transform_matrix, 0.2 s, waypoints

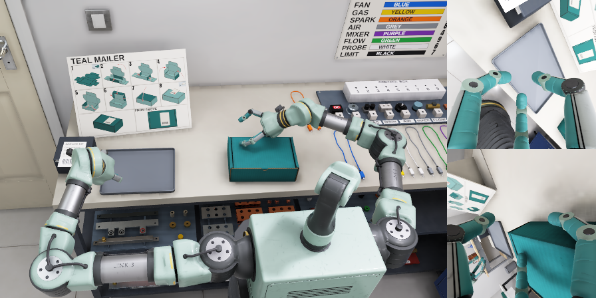R 615 43 904, 30 69 -66, -72 -29 -63, 88, tips 0 -52 147, 45 26 146, -45 27 147. L 435 518 947, 57 -5 -82, 82 -6 57, 37, tips 0 26 147, 23 -13 147, -23 -13 147. Base. Camera -453 302 1977, 68 -11 -73, -12 -99 4
right matrix: 0.623 -0.724 0.296 0.615 -0.661 -0.285 0.694 0.043 -0.418 -0.629 -0.656 0.904; gripper: 0.088; thumb: 0.000 -0.052 0.147; index: 0.045 0.026 0.146; middle: -0.045 0.027 0.147
left matrix: 0.075 0.821 0.565 0.435 0.997 -0.057 -0.050 0.518 -0.009 0.568 -0.823 0.947; gripper: 0.037; thumb: 0.000 0.026 0.147; index: 0.023 -0.013 0.147; middle: -0.023 -0.013 0.147
base: 0.000 0.000 0.000

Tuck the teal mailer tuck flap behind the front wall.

right matrix: 0.624 -0.717 0.310 0.617 -0.670 -0.287 0.685 0.043 -0.403 -0.635 -0.659 0.899; gripper: 0.086; thumb: 0.000 -0.052 0.146; middle: -0.039 0.026 0.148
left matrix: 0.067 0.711 0.700 0.438 0.998 -0.051 -0.043 0.604 0.005 0.701 -0.713 0.941; thumb: 0.000 0.027 0.147; middle: -0.023 -0.014 0.147
